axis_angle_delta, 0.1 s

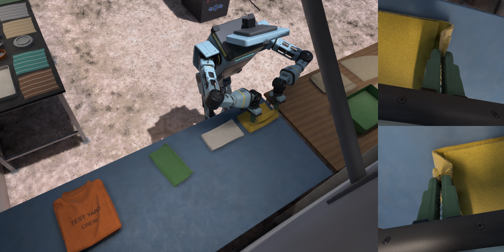R 479 -104 898, 33 -1 -95, -95 2 -33, 5. L 476 121 898, 32 0 -95, 95 -1 32, 4. Base. Camera 1059 -1100 2323, -45 34 -83, 53 85 6

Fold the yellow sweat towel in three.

right position: -2.2 0.0 -1.0; rotation: -0.07 -1.00 0.00 5.5; gripper: 0.6
left position: -2.2 0.1 -1.0; rotation: -0.06 -1.00 0.00 6.0; gripper: 0.0
base: 0.0 0.0 0.0
